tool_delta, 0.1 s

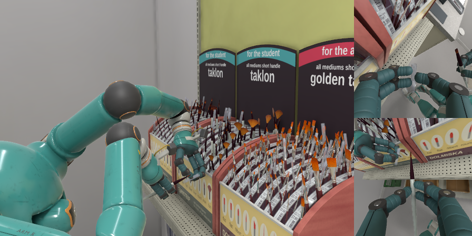R -37 324 963, 34 67 66, 44 50 -75, 3, tips 0 -10 145, 12 9 146, -12 10 146. L 40 342 1076, 18 77 -61, -62 -39 -68, 3, tips 0 11 129, 12 -9 130, -12 -9 130. Camera 520, 0 15 99, 100 2 0

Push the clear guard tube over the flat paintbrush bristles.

R500500500500500500497t500515492i500487494m500486494 L522511498502508483497t500491494i500508496m500508496
